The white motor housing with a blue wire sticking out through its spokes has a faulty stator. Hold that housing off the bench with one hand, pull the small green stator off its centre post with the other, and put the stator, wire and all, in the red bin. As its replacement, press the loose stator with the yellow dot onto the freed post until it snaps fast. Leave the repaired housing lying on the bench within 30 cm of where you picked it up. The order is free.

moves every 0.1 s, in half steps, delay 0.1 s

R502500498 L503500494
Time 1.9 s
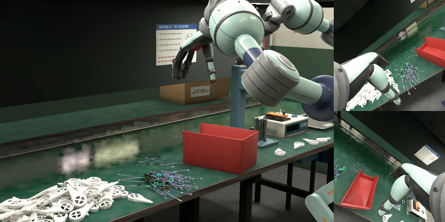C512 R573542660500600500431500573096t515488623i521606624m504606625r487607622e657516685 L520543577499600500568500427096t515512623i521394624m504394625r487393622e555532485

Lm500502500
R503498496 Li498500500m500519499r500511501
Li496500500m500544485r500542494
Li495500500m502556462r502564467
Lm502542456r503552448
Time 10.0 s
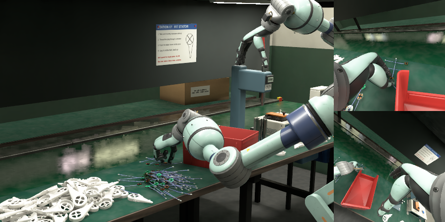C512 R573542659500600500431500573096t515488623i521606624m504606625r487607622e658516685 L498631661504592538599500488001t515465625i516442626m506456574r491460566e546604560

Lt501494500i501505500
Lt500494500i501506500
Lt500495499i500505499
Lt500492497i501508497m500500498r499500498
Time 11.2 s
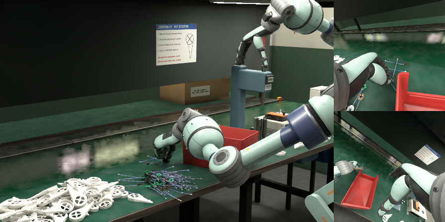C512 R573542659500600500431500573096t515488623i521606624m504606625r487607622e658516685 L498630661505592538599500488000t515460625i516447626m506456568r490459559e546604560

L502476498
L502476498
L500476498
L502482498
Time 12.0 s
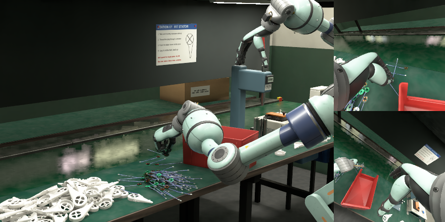C512 R573542659500600500431500573096t515488623i521606624m504606625r487607622e658516685 L498624661504592538599500488000t515460625i516447626m506456565r490458558e544602561

L502498498
hold
hold
hold
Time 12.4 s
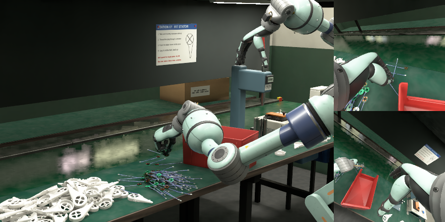C512 R573542659500600500431500573096t515488623i521606624m504606625r487607622e658516685 L498624661504592538599500488000t515460625i516447626m506456565r490458558e544602561

hold
L517498485
L531496471
L544494457500498500500
L551494450r500499499
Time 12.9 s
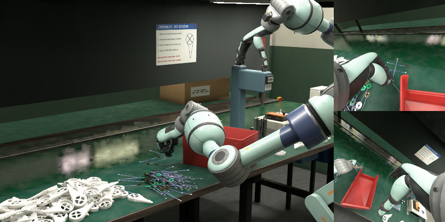C512 R573542660500600500431500573096t515488623i521606624m504606625r487607622e658516685 L502624657504592538599500488000t515460625i516447626m506456565r490458558e545604555

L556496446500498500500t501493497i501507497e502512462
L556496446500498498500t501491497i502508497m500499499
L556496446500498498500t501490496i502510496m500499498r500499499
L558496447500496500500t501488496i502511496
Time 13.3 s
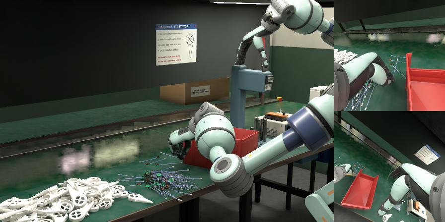C512 R573542659500600500431500573096t515488623i521606624m504606625r487607622e658516685 L514623646504592539599500490000t515460624i517447625m506455565r490458557e546607544

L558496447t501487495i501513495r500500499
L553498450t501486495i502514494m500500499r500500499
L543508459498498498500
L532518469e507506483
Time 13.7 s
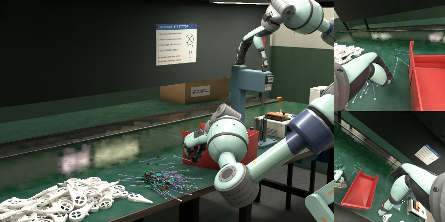C512 R573542659500600500431500573096t515488623i521606624m504606625r487607622e658516685 L525623635503592539600501492000t515460624i516447625m506455563r490457556e548610535

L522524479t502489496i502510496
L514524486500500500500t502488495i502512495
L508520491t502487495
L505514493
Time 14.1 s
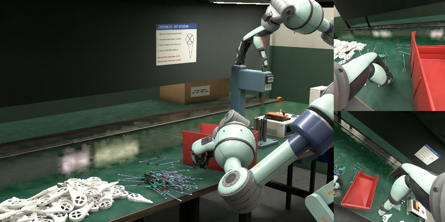C512 R573542659500600500431500573096t515488623i521606624m504606625r487607622e658516685 L529628631503592538600500493000t515458624i517449625m506455563r490457556e550611531

hold
hold
Lt501491497i501509497m500499499r500499499
Lt501498499i501501499m500500499r500500499
L502498500500502500500t501499499i501501499m500500501r500500501
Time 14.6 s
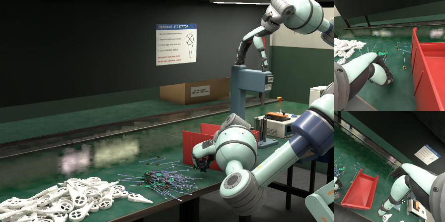C512 R573542659500600500431500573096t515488623i521606624m504606625r487607622e658516685 L530629631503592538600500492000t515458624i517448625m506455562r490456555e550611530

L500496502500510500500t500502499i500498500m500502503r500502503
L497492506500518500500t500507500i499493501m500501504r500503506
L494488509500526500500t500511501i498489501m500501509r500501506
L494488511500532500500m500500508r500501506
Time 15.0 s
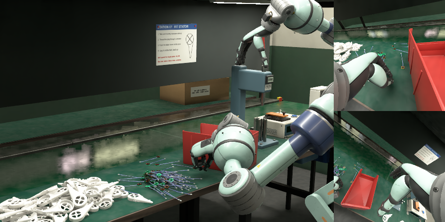C512 R573542659500600500431500573096t515488623i521606624m504606625r487607622e658516685 L529628633508592537598500480001t515465624i516442626m506456567r490459561e548609529

L494488511500534500500r500501505
L494488511500536500500t500502500
L494488513500536500500m500500502
L494488513502536500500
